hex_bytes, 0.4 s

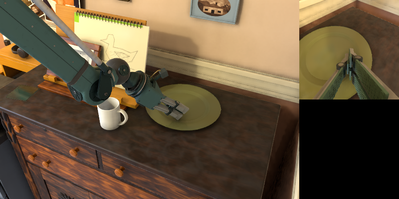R 110 657 804, 71 68 19, 25 1 -97, 0. Camera 1638, 0 60 80, 100 0 0

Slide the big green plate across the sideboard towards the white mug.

7AC8DE7B37FB7FF7F0FFF
